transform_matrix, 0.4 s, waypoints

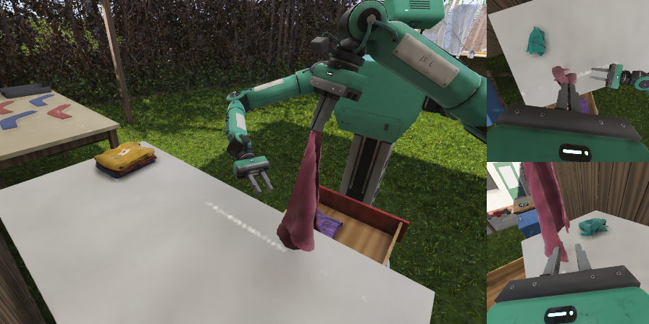R 683 -125 1005, 43 86 -27, 90 -45 0, 30. L 705 15 1261, 27 -14 -95, -47 -88 0, 3. Base. Camera 1222 220 1461, -68 -54 -49, -64 77 3
right matrix: 0.117 0.895 0.430 0.683 0.244 -0.445 0.861 -0.125 0.963 0.004 -0.271 1.005; gripper: 0.030
left matrix: 0.843 -0.468 0.265 0.705 -0.448 -0.884 -0.137 0.015 0.298 -0.004 -0.954 1.261; gripper: 0.003
base: 0.000 0.000 0.000

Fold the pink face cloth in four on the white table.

right matrix: 0.134 0.843 0.521 0.682 0.207 -0.538 0.817 -0.107 0.969 -0.002 -0.246 1.005
left matrix: 0.927 -0.238 0.289 0.705 -0.229 -0.971 -0.067 0.015 0.296 -0.004 -0.955 1.261; gripper: 0.002
